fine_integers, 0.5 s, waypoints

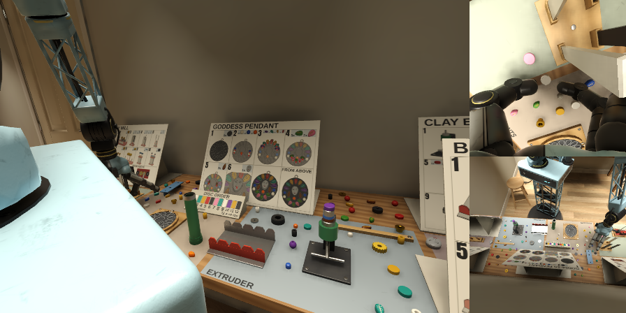R 264 690 806, 6 10 -99, 100 1 6, 30, tips 0 -28 158, 30 122 159, 0 25 160, -30 125 157. Camera 153 -163 1141, 59 77 -26, 78 -62 -8
26428,69039,80643,-21798,-22091,-1769,3039,0,-2839,15767,3034,12211,15934,0,2530,16031,-3034,12457,15693

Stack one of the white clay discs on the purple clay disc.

26352,68927,78500,-21796,-22087,-1773,3046,0,-2847,15770,3034,12544,15616,0,2522,16021,-3034,12431,15724
